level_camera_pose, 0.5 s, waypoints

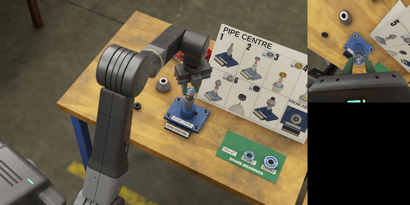R 137 1112 872, 0 100 0, 96 0 28, 33. Base. Camera 1266, 1 81 59, 100 -1 0
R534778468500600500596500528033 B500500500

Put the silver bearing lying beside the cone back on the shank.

R534783468500600500596500528000
